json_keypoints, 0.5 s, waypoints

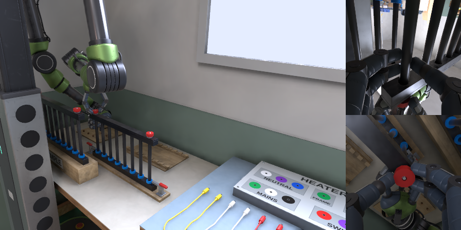R 191 -56 250, 0 0 -100, -81 59 0, 18, tips 0 -18 145, 12 18 146, -12 15 146. L 191 -49 175, -76 -65 0, 65 -76 0, 8, tips 0 16 146, 12 -9 146, -12 -8 146. Base. Camera -420 -995 619, 73 59 -34, 64 -77 3
{"right": {"points": [191.3, -55.6, 370.1, 206.1, -66.5, 250.0, 175.7, -44.5, 250.1], "thumb": [0.0, -18.0, 144.5], "index": [11.5, 17.8, 146.0], "middle": [-11.5, 15.5, 145.7]}, "left": {"points": [282.1, 29.1, 175.1, 200.1, -59.6, 175.3, 182.0, -38.6, 175.2], "thumb": [0.0, 16.1, 145.6], "index": [11.5, -9.0, 145.8], "middle": [-11.5, -8.5, 146.1]}, "base": [0.0, 0.0, 0.000]}

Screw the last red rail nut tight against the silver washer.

{"right": {"points": [191.1, -55.2, 371.3, 212.4, -51.8, 251.3, 170.0, -59.3, 251.3], "thumb": [0.0, -20.7, 144.7], "index": [11.5, 20.9, 146.1], "middle": [-11.5, 18.6, 145.8]}, "left": {"points": [283.2, 30.2, 174.8, 198.9, -55.8, 175.0, 185.8, -40.7, 175.0], "thumb": [0.0, -6.0, 135.8], "index": [11.5, 9.7, 136.2], "middle": [-11.5, 15.6, 132.5]}}
